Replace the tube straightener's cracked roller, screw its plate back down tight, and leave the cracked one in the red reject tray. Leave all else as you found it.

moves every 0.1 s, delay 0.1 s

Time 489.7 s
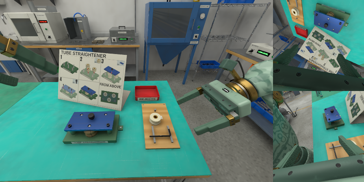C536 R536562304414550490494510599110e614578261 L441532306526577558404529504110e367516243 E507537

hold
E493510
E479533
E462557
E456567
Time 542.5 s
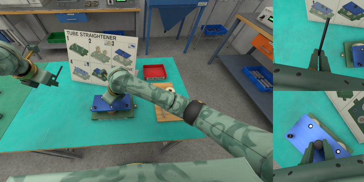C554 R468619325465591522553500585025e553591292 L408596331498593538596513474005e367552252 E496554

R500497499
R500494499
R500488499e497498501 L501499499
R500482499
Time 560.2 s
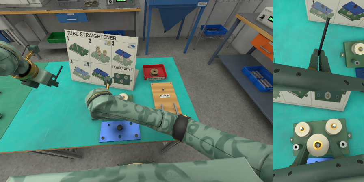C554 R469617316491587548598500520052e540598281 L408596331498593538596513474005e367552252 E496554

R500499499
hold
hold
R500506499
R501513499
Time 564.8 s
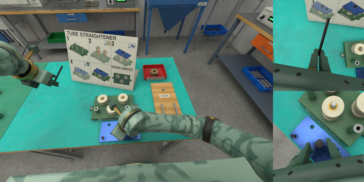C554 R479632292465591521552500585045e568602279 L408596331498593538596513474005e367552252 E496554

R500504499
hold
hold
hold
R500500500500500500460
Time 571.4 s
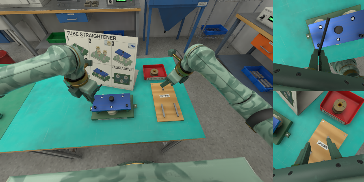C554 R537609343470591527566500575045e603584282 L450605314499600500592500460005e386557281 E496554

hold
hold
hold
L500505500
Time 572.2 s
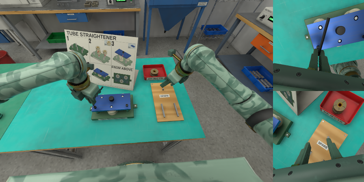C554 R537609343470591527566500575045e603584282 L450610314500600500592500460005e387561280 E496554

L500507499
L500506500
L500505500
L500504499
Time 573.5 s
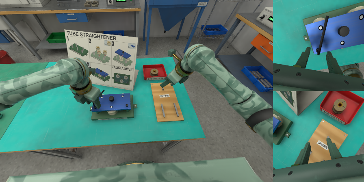C554 R537609343470591527566500575045e603584282 L450614314500600500592500460065e387564279 E496554

hold
R500499499500501501500 L507498505499500498500
R500499499498504501500 L519496513498499495500
R500500499496508501500 L531495512497498493500
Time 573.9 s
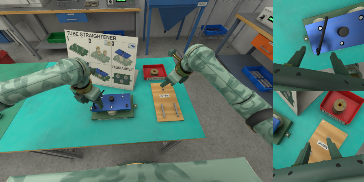C554 R537609343470591527567501574045e603584282 L453614316502600499592498461069e390564282 E496554

R500500499494512502500 L537496501497498493500
R500499498493514503500 L534497485498498494500
R500498498492516503500e497498505 L525498469500498497500e505507500
R500498498492516503500 L507499463500498499500
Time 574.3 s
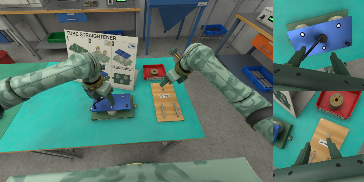C554 R537609343471593523580510560045e602583283 L467613313511599496593488464070e395566285 E496554

R499498497491516503500 L488500464500498499500
R499499498491517503500 L473500474500498500500
R499499498492517502500 L463500489499498500500
R499499498492516502500 L463500507499498500500
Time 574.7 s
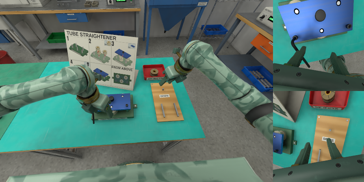C554 R537608342472594518591520536045e602581286 L460613301511599497593488467069e385565276 E496554

R499499498491516503500 L470500524499498500500
R499499498491516503500 L484501534500497500500
R500499498492517503500 L502501539500497501500
R500499498492517503500 L520500533500498501500e526506526
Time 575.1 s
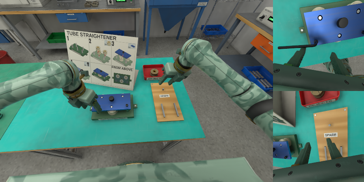C554 R536608341472595513596527509045e602578287 L450613311512599496595487470069e385564276 E496554

R500499498492516503500 L534499520501498500500e530507526
R499499498491516503500 L538499503501498500500e526505521
R498498497491516503500 L535499485501498500500e519504514
R498498497492516503500 L524499470501498500500
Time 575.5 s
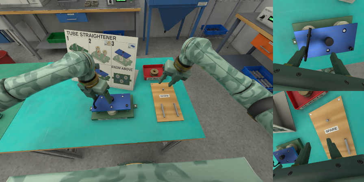C554 R536608340470595508593531481045e602577288 L464613317511599496596488473070e395566285 E496554

R499498498492516503500 L507499462501498500500
R499499498492517503500 L489499464500498499500
R498499498491517503500 L473500473499498499500
R498498498491516503500 L464500490499498500500
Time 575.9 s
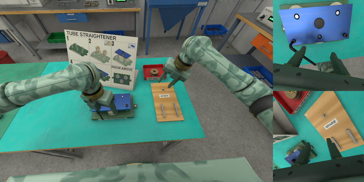C554 R535607340467594504584531455045e603575289 L464613303512599498596488476069e388565279 E496554

R499498498492516503500e500500500 L462501508499498500500
R499499498492516503500 L470501523499498500500
R498499498492516503500 L484500535500498501500
R499499499491517503500 L502500539500497501500
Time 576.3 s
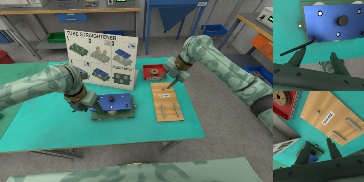C554 R535607339463593500568527432045e604575289 L451613308512599497597487479069e382563274 E496554

R499499499491516503500 L521500533e526507525
R499498498491516503500 L533500520501498500500
R499498497491515503500 L539499502501498500500
R498499497490515503500 L535499484501498500500
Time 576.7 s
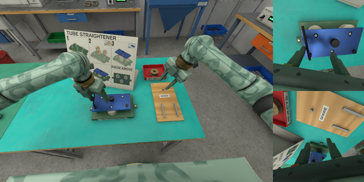C554 R534606338459591497548519414045e605573288 L460613319512599497598488482070e393565284 E496554

R499499497488514503500 L525499470501498500500
R499499496487513503500 L507499463501497500500
R498499495487513503500 L488499464
R497499496487513503500 L473500474500498500500
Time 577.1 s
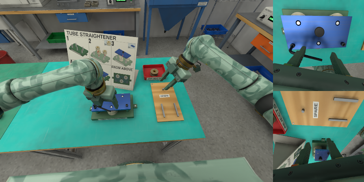C554 R533606337453588490528504404045e606572289 L467613307512599499598488486069e391565283 E496554

R498499496487513503500 L463500489499498500500e470497471
R498499496487513503500 L462501507499498500500
R498499496487513503500 L470501524499498500500
R498499497487513503500 L485500535499498500500
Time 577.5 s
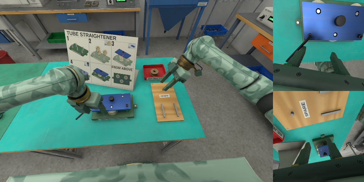C554 R532606336446583483509485401045e607572289 L453614306512599499599488489069e382563273 E496554

R498499498487512503500 L503500539500497500500
R499499497487512503500 L520500532
R499499497487513503500 L534500519501498501500
R498499497487513504500 L538499502501498501500
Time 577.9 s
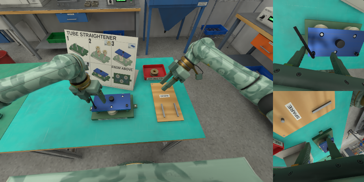C554 R532606334439576478491466406045e608572288 L456614320512599498599487492069e391564283 E496554

R498499497487513504500 L535499484501498500500
R498499497487513503500 L523499470501498499500
R498499496487513503500 L506499462500498499500e493504492
R497498497487513503500 L488500464500498500500e481503483
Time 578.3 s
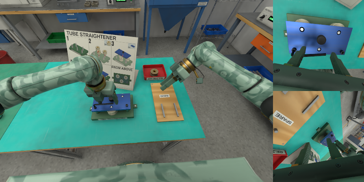C554 R531605333431568477476447418045e609572285 L468614312512599500599488495070e394565285 E496554

R498498498487513503500 L472500474500498500500
R498499498487513503500 L464500490499498500500
R498499498487513503500 L462500508499497500500
R498498498487513504500 L470500524
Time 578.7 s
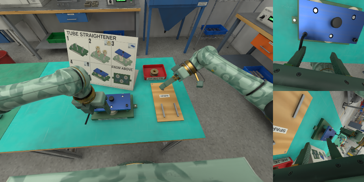C554 R530605333423560478464431437045e611573283 L457614304512599500599488498069e382563274 E496554

R498498498487512504500 L484501535500498500500
R498499499487512503500 L503500538500498501500
R498499499487513503500 L521500533500498501500
R499499498487513503500 L524500523
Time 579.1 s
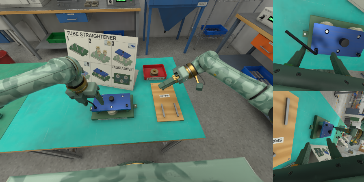C554 R529604332416552482458419459045e614574280 L453614319512599500599488502069e388563280 E496554

R499499498488513503500 L513499510501499500500
R498499498488513503500 L499499497500499502500
R499498499488513503500 L487502487497500505500
R499499499489511503500 L482503482496500507500
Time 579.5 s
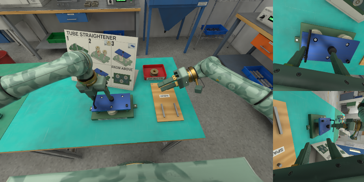C554 R528604332412546490456411484045e617574276 L457614321510600499599490503069e390562283 E496554

R499499500492507502500 L481503480495500508500
R500499499496504501500 L485502484496501506500
L493501492
L499500498499500501500e501503500
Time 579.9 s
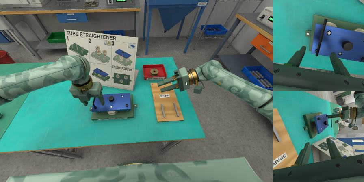C554 R528604332410542495458409498045e618574274 L450615314501600493600499503069e387560281 E496554

R500500500
hold
hold
L500500499500500500460
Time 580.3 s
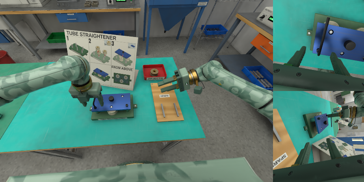C554 R528604332410542495458409498045e618574274 L450615314500600492600500503069e388561281 E496554

L500500499500500500460
L500500499500500500460
L500499500500500500471
hold
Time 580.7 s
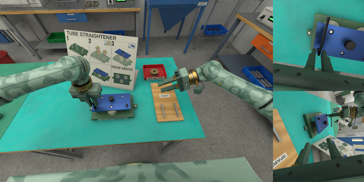C554 R528604332410542495458409497045e618574274 L450615314500600492600500503005e388561281 E496554

hold
L499499500500501500500
L500499500501505500500
L500500500502509500500
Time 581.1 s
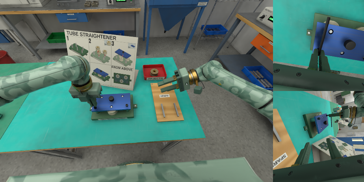C554 R528604332410542495458409497045e617574274 L450615314500600493600500500005e387561281 E496554

L500499500502513500500
L500499499503516500500
L500499499503518500500
L500499499502517499500
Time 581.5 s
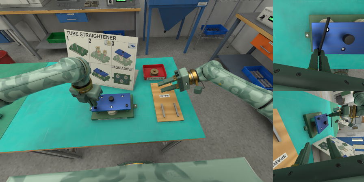C554 R528604332410542495458409497045e617574274 L450615314499600497597500477005e387562280 E496554

L501500499502517499500
L501500499502517500500
L501500499501517500500
L501500499500518499500
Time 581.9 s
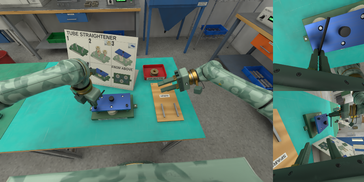C554 R528604332410542495458409497045e618574274 L450615314500600500588500453005e387563279 E496554

L501500499500518500500
L501500499500518500500
L501500499500518500500e502506498
L501500499500517500500
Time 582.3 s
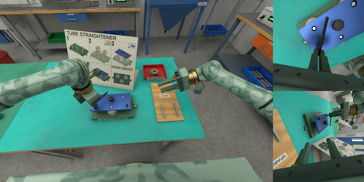C554 R528604332410542495458409497045e617574274 L450616314500600500573500432005e387565279 E496554

L501499499500515500500
L501499499500513500500
L501499499500508501500
hold
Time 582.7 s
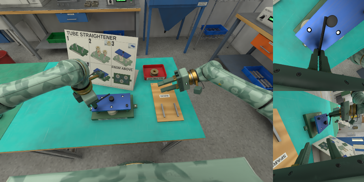C554 R528604332410542495458409497045e618574274 L451616313500600500561499421006e388566278 E496554

hold
L501499499500506500500
L501499498500511500500
L501499498501512500500
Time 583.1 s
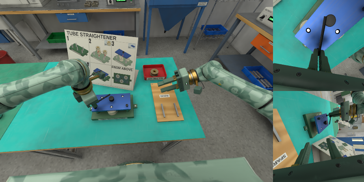C554 R528604332410542495458409497045e618574274 L451616313500600499555499417006e388566278 E496554

L501499498501511500500
L501499498500508500500
hold
hold
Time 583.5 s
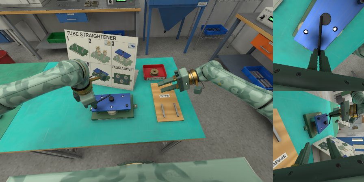C554 R528604332410542495458409497045e618574274 L450616313501600500547500412007e388567278 E496554

L501500498500498501500
L501499498500493501500
L501498499500490500500
L501495499501489500500
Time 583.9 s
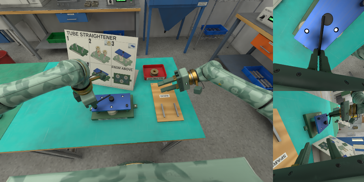C554 R528604332410542495458409497045e618574274 L450616313500600499555499417006e388566278 E496554

L501487499501493500500
L502478500501496500500
L508472500500496500500
L516474500501495500500
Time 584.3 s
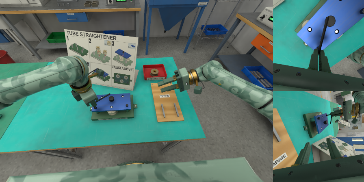C554 R528604332410542495458409497045e618574274 L452609314500600500562500422005e388561281 E496554

L528487502500490500500e520494521
L539496504500485500500e530498526
L545500503500483500500e536498527
L546499503500483500500e537496524
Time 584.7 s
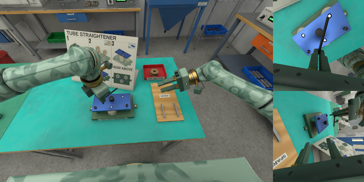C554 R528604332410542495458409498045e617574274 L467606314499600500576500435005e399558291 E496554

L547499503501482499500e539496522
L545500503501483499500e538496519
L537500502501486499500e532497514
L527499501500490499500e524498508
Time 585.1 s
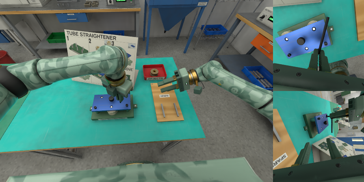C554 R528604332410542495458409498045e617574274 L486605316499600500590501456005e416556300 E496554

L514499500500495499500
hold
hold
hold
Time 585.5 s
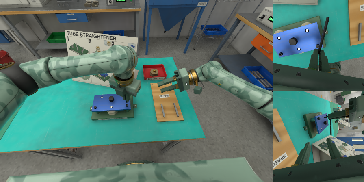C554 R528604332410542495458409497045e617574274 L489606316500600500592500460005e419556301 E496554

L499505500
L499510500
L499511500
L499511500
